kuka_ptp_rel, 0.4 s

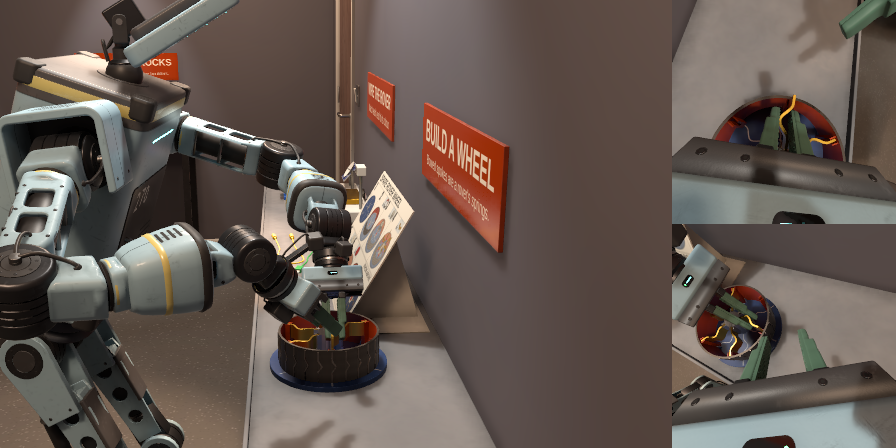R joints 26 72 -14 120 -103 49 -8, 470 -331 156, 54 44 -72, 63 -78 -1, 39. L joints 95 -7 -98 64 -90 43 -18, 485 -221 90, 6 -60 -80, -100 -8 -1, 13. Torso joints 466. Camera 496 -1443 630, -1 96 -27, 100 1 0

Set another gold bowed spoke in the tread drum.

R: PTP_REL {A1 0.06, A2 -0.04, A3 -0.03, A4 -0.05, A5 0.01, A6 0.04, A7 -0.03}
L: PTP_REL {A1 -1.10, A2 -0.35, A3 -0.21, A4 -1.27, A5 -0.02, A6 -0.53, A7 -1.16}
L: GRIP(0.4)
